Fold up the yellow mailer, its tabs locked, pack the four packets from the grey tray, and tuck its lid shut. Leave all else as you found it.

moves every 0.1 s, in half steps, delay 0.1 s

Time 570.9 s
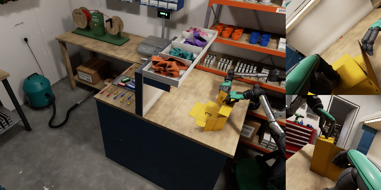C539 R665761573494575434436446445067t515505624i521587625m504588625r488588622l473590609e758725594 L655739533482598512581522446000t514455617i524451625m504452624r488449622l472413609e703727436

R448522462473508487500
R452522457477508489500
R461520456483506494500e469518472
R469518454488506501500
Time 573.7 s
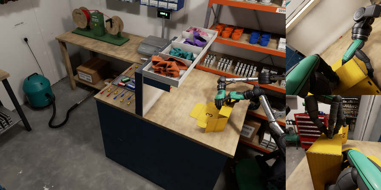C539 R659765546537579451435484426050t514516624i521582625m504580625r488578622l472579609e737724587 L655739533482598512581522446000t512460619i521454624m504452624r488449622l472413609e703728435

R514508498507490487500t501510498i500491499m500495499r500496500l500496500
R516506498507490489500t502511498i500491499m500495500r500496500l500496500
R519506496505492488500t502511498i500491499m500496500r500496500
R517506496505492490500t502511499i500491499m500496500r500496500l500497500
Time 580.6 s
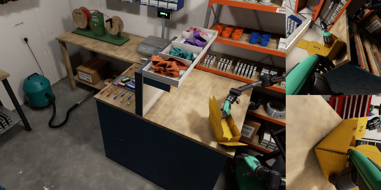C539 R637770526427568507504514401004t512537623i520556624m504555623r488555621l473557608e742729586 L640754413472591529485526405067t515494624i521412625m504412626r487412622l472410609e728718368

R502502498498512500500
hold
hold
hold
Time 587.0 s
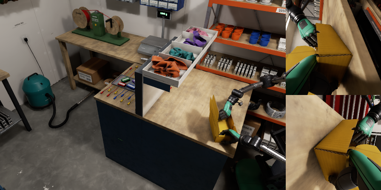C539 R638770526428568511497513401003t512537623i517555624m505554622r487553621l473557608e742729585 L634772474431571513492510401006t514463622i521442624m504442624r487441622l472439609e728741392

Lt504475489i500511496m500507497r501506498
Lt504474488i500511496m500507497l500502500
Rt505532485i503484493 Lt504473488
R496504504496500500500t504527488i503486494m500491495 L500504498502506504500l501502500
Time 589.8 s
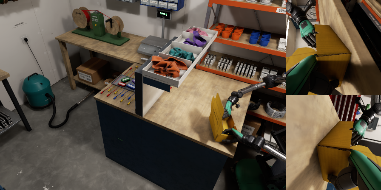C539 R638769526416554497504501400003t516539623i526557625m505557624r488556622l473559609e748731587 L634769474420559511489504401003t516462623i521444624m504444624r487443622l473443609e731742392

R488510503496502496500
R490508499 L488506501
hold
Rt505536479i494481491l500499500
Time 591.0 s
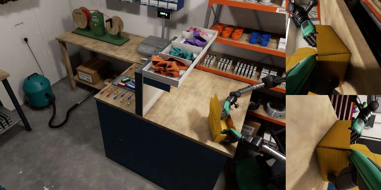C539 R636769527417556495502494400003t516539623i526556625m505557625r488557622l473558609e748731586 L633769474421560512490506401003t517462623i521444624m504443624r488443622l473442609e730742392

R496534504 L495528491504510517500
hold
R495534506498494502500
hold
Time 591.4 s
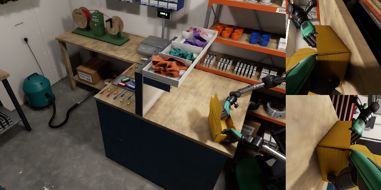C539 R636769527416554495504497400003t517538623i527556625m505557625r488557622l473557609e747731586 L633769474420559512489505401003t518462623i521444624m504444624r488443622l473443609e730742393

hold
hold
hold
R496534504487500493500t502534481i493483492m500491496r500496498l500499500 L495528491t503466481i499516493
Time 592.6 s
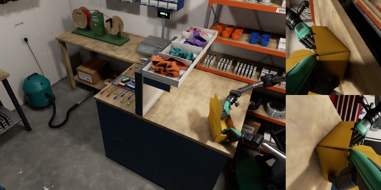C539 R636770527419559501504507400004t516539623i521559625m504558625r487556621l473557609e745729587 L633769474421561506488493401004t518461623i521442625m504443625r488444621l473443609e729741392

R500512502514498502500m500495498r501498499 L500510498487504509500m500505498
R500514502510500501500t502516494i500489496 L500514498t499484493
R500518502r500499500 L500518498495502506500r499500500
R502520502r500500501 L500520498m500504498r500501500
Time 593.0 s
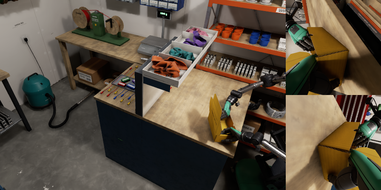C539 R636770526419558504504513401004t516539623i521559625m504557625r488555621l473556609e744729587 L633769474420560503487488402004t518461623i521442625m504443625r488445621l473444609e728741393

R502522504 L500522498
R502524504r500498499 L500524498
R502524504 Li500509497r500501500
hold
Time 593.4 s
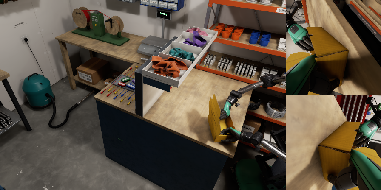C539 R636771526419559504504513401004t516539623i521559625m504557625r487555621l473556609e744729586 L633770474421562503487488402004t518462623i521442625m504443625r488445621l473444609e727741394

L502522496
L502522496
hold
hold
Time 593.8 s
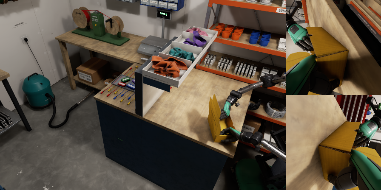C539 R636771526420560504504513401004t516539623i521559625m504557625r487555621l473556609e744729586 L633770474421562502487487402004t518462623i522442625m504444625r488446621l473444609e727741394

hold
R502522504 L502522496
R502524504 L502524496
R502526504 L502526496
R502528504 L502528496499504512500
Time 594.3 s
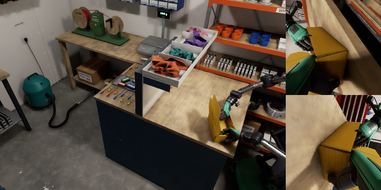C539 R635771526420560505504513401004t516539623i521559625m504557625r487555621l473556609e744729586 L633770474422562502487488402004t518462623i522442625m504444625r488446621l473444609e727741394

R504530504 L502530496
L502530496
hold
hold
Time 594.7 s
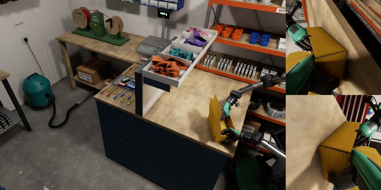C539 R635771526420560505504513401004t516538623i521559625m504557625r487555621l473556609e743729586 L633770474422562502488488402004t518462623i522442625m504444625r488446621l473444609e727741394

hold
hold
R504530504505498507500
R502532504507498507500
R502534504507498507500
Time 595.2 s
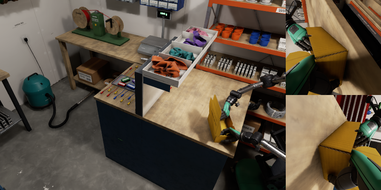C539 R635771526421561505504513401004t516539623i521559625m504557625r487555621l473556609e743729586 L633770474422562502488487402004t518462623i522442625m504444625r488446621l473444609e727741394

R504534504507498507500
R504534504
hold
hold
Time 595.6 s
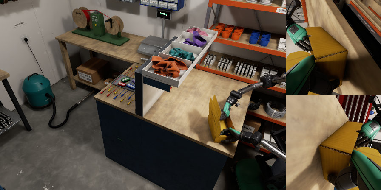C539 R635772526421560507504516401004t515538624i521559625m504557625r487554621l473556609e743730585 L633771474422562501488487402004t518462623i522442625m504444625r488446621l473444609e727741395

R502534504
hold
R500534504
R498536502
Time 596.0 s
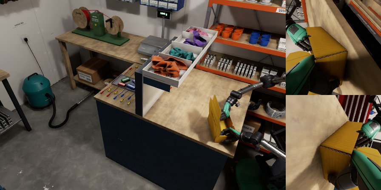C539 R635772526421560507504516401004t515538624i521559625m504557625r487554621l473556609e743730585 L633771474422562501488487402005t518462623i522442625m504444625r488446621l473444609e727741395

hold
R498536502
hold
hold
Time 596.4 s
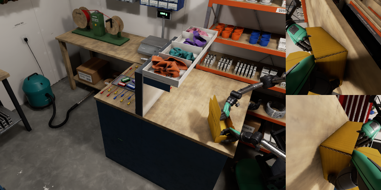C539 R635772526421560507504516401004t515538624i521558625m504556624r487554621l473556609e742730585 L633771474422562501488487402005t518462623i522442625m504444624r488446621l473444609e727741395

hold
R498532502
R498528502505498507500
R496520502507498507500
R496512500510498505500
R496506500512498505500
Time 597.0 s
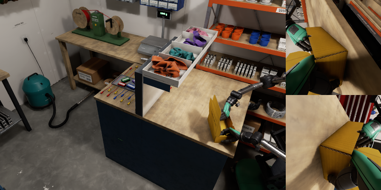C539 R635772526421560509504519402004t516538624i521558625m504556624r487554621l473556609e742730585 L633771474422562501488487402004t518462624i522442625m504444624r488446621l473444609e727741394

R494504497513498505500
R494504497515500506500
R496508498514500503500
R496514500510500503500t500517493
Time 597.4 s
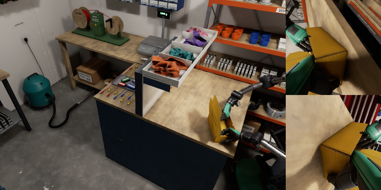C539 R635771526420558514504528404004t517538624i521559625m504556624r487554621l473556609e741730584 L633771474422562501488487402004t518463624i522442625m504444624r488446621l473444609e727741394

R496518500
R496522502
R496526502
R496526502502500498500
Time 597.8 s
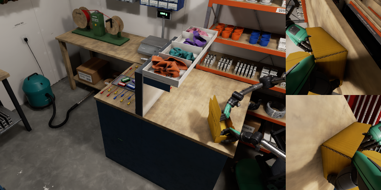C539 R635772525419557515504530405004t516537624i521558625m504555624r487554621l473556609e741731584 L633771474422562501488487402005t518463624i522442625m504444624r488446621l473444609e727741394

R496528504
hold
Lr500501500
hold
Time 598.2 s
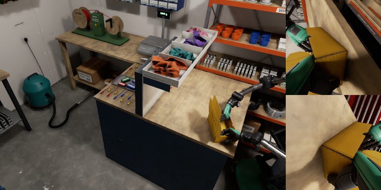C539 R635772525419557515503530405005t515537624i521558625m504555624r487554621l473556609e741731583 L633771474422562501488487402004t518463624i522442625m504444624r488447621l473444609e727741394

hold
R496522504500498500500 Lt499491497i499504498m500502499
R496516502498498500500 Lt500499500i500499500m500499500
R496508502492498499500 Lt500501500r500498500l500499500
R496500502486496498500 Lt500501499i500498500m500498500r500497500l500498500
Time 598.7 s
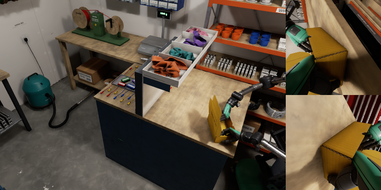C539 R635772525420558514504528404005t515537624i521558625m504555624r487554621l473556609e741731584 L633771474422562501488487402007t519465624i522442625m504444624r488447621l473444609e727741394

R498498502478496496500 Lt499501499i500497500m500497500r500497500l500497500
R498498502471498493500 Lt499501499i500497500m500497500r500497500l500496500
R498500504467498492500 L501522494501504510500t497508500i500492500m500491500r500488500l501491500
R498502504467498492500 L501516492505502509500t496513501i500489501m500488501r500488500l499486500
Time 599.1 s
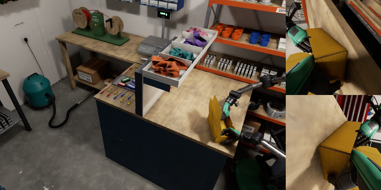C539 R635772526423563500505507400004t515537623i522558625m504556624r487555621l473556609e742729585 L633771474422562503487488402016t518469624i522437625m504439624r488440621l473438609e727741394

R500502504473498493500 L503504490510502505500t497510501m500490501r500489500l499488500
R500502502481498494500t502517494i499492497m501495498r501497499 L507488489514502502500t498504500r500494501
L515466488521502496500e521496476
L525446489525502491500i499500500m500499500r500498500e517492474
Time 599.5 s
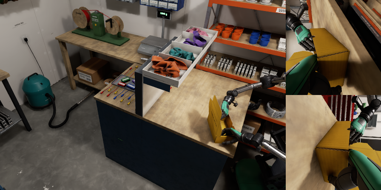C539 R635772526425566491506493400005t514537624i521557625m504557625r488557622l473557609e743730585 L635767472424564508487498401034t515478624i522428626m504429625r488429622l473426609e729741391

R500502500 L531430491522502480500
L533422490517500470500
L530424487518492464500
Rt504517493m500494497 L522434482522482462500
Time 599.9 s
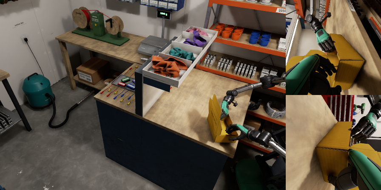C539 R635772526425566491506493400004t514537624i521557625m505557625r488556621l473557609e743730585 L642752470437576517491515401035t515478624i521429626m504428625r488428621l473426609e729737385

L514450479528472465500
L511464477534462467500
L507470477536458468500
L507470477534458465500
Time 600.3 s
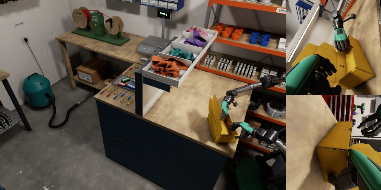C539 R635772526425566491506493400004t515537623i521557625m504557625r488556621l473557609e743730585 L645744466453585523521536409035t515478624i521429626m504428625r488428621l473426609e733738384

L507470477534458467500
L506472479531460469500e529520511
L506480483525470477500e523518515
L503486488518480484500
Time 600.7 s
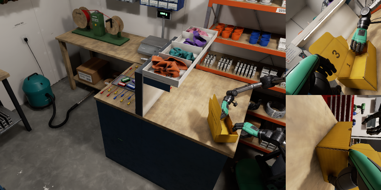C539 R635772526425566491506493400004t515537623i521557625m504557625r488556621l473557609e743730585 L647738462465588530551545427035t515478624i521429626m504428625r488428621l473426609e737741385

L501494494509488491500
L500498498
L500500500
Rt504517494i499493497m500494497r500496498
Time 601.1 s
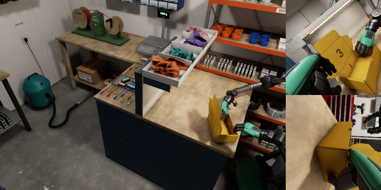C539 R635772526425566491506493400004t515537623i521557625m504557625r488556621l473557609e743730585 L647737460467589533559546434035t515478624i521429626m504428625r488428621l473426609e739742387

R502500500t505521492i499491497m500493497 L500498498
R512486499500502500500t507533483i499484493m500489494r501494497l500499500 L501490488500494500500
R524470499500504500500t507536480i499481492m501488494 L501476476500486498500
R534454500500506500500t506537480i499479491m501487494l500499500 L502458460498474496500
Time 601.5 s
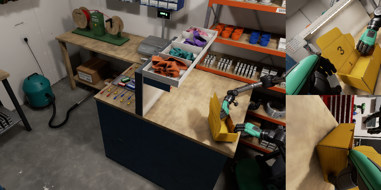C539 R637769526425566492505493400003t516539623i520558625m504556624r488554620l473556609e745729587 L647735458466589531562546437035t515478624i521429626m504428625r488428621l473426609e740742386

R542448499500508500500t506536480i500478490r500497499l500499500e526462539 L504442444499464494500
R546444499502508500500t504532483i500478490m501488494e528460539 L505434434499458494500
R548448499502508498500t503526487i501482492m501490495r500499500e529464533 L503432432499456494500
R548452499502508498500t502525488m501491495 L502432430499456492500
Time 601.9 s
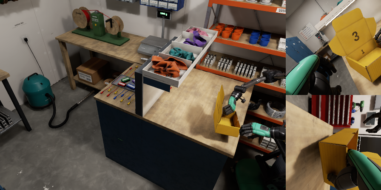C539 R647758526425566497499495400003t518539623i522558625m504556625r488554620l473555609e751721595 L648722444463591520580542457035t515478624i521429626m504428625r488428621l473426609e738740384

R546452499502508500500t502527487r500498499 L502430430499456492500
R545462497500508500500t503530484i499481491m501489494r500497499l500499500 L501432432497458494500
R540470498500508498500t503534481i499478490m500488493 L501436436497460494500
R534478500502506498500t504535480i500477489m500487493r501497499 L501450450499468494500
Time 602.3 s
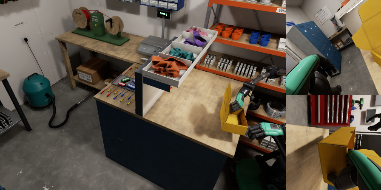C539 R656749526426567503493496400003t517539623i522558625m504556624r487553620l473554609e757715600 L648708429463593508591538484035t515478624i521429626m504428625r488428621l473426609e730734382

R528484499502506498500l500499500 L501468468498480496500
R516492500500504500500i497478490r501495498 L500484484498490498500
hold
hold
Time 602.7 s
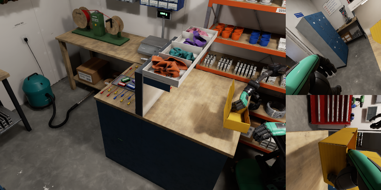C539 R660747526426567505490497401002t518539623i521558625m504555624r488553620l473553609e759712601 L648703425464593504593536493035t515478624i521429626m504428625r488428621l473426609e727731381

hold
Rt502535480r500497499l500499500 Le496512518
Le489530545
Le485538565
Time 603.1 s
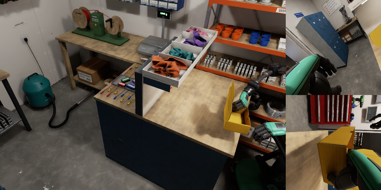C539 R660747525426567505490497400003t518539623i523558626m504555624r488553621l473553609e759712601 L648704425464593504593536493035t515478624i521429626m504428625r488428621l473426609e725734385

Le484538573
Le484532575
Le486526575
Le488522577
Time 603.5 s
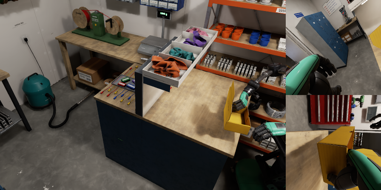C539 R660747526426567505490497400003t518539623i523558626m504555624r488553621l473552609e759713601 L648704425464593504593536493035t515478624i521429626m504428625r488428621l473426609e723740397

Rt501535481i497477489r500496498l500501500 Le488516575
hold
Le496502520
hold
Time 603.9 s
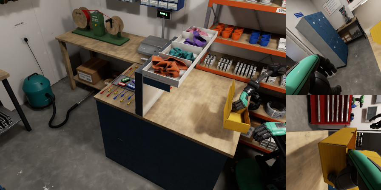C539 R660747526426567505490497400002t517539623i518558625m504555624r487552620l473553609e759713601 L648704425465593504593536493035t515478624i521429626m504428625r488428621l473426609e721743411

hold
hold
hold
Rt501534481i501476488m501487492r501498499l500499500e507520491
Re514546479
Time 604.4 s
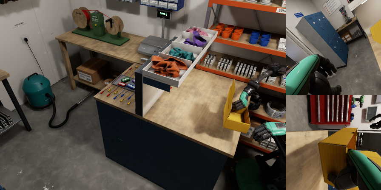C539 R660747526426567505490497400002t516539623i518558625m504555624r487552620l473553609e760714601 L648704425464593504593536493035t515478624i521429626m504428625r488428621l473426609e721743412

Re518562468
Ri498478490e518568460
Re519572452
Re518574444
